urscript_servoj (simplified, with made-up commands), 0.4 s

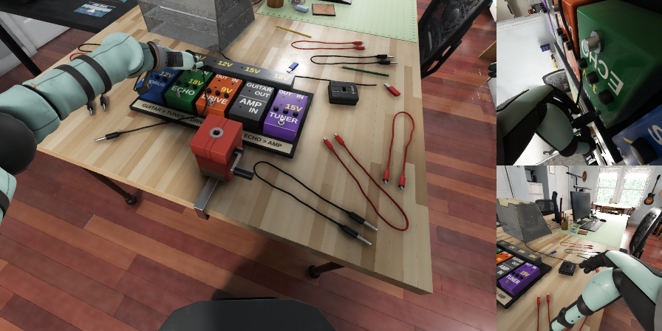R joints 97 131 -80 124 -67 44 -154, 441 -373 270, 18 62 -76, 96 -27 0, 81, tips 13 -10 103, 18 89 104, 3 90 105. L joints 84 42 -67 48 138 -30 -115, 795 149 87, 85 -3 -52, 4 100 0, 13, tips 14 -21 91, 14 -57 92, 5 -36 63. Torso joints 163. Base. Head -1 44. Camera 192 -3 473, 54 -2 -84, -2 -100 0
right: servoj([1.6993, 2.2903, -1.3916, 2.1648, -1.1722, 0.7657, -2.6822])
right: rq_move(0)
right: set_thumb([0.013, -0.010, 0.103])
right: set_index([0.018, 0.089, 0.104])
right: set_middle([0.003, 0.090, 0.105])
left: servoj([1.4619, 0.7272, -1.1776, 0.8416, 2.4051, -0.5177, -2.0153])
left: rq_move(213)
left: set_thumb([0.014, -0.021, 0.091])
left: set_index([0.014, -0.057, 0.092])
left: set_middle([0.005, -0.036, 0.063])
set_torso([0.163])
set_base([0.000, 0.000, 0.0000])
set_head([-0.0236, 0.7688])

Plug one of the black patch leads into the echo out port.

left: servoj([1.4580, 0.7283, -1.1740, 0.8415, 2.4058, -0.5195, -2.0187])
left: rq_move(230)
left: set_thumb([0.014, -0.022, 0.091])
left: set_index([0.016, -0.049, 0.092])
left: set_middle([0.005, -0.037, 0.062])
set_base([0.000, 0.000, 0.0002])
